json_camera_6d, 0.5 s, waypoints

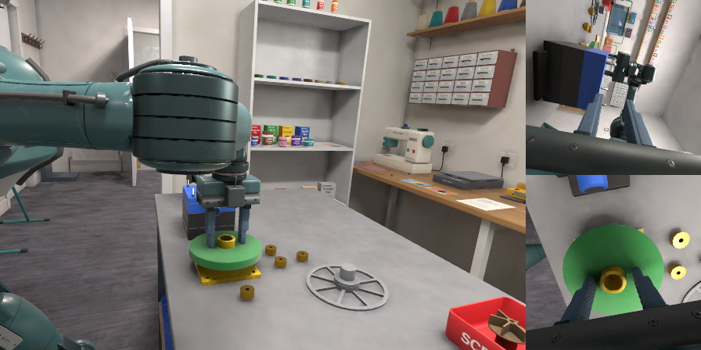R -70 123 621, -6 97 21, 91 -3 42, 52. L -171 -12 890, 34 22 -91, 7 -97 -21, 30. Base. Camera 323, 6 -97 -22
{"right": {"position": [-0.070, 0.123, 0.621], "rotation": [-0.413, -0.220, 0.884, 0.909, -0.033, 0.416], "gripper": 0.052}, "left": {"position": [-0.171, -0.012, 0.890], "rotation": [0.936, -0.009, 0.351, 0.070, -0.975, -0.213], "gripper": 0.030}, "base": [0.000, 0.000, 0.000]}

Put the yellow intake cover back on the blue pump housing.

{"right": {"position": [-0.070, 0.124, 0.621], "rotation": [-0.413, -0.229, 0.881, 0.908, -0.033, 0.417], "gripper": 0.000}, "left": {"position": [-0.171, -0.011, 0.890], "rotation": [0.941, -0.007, 0.339, 0.072, -0.973, -0.218], "gripper": 0.030}, "base": [0.000, 0.000, 0.000]}
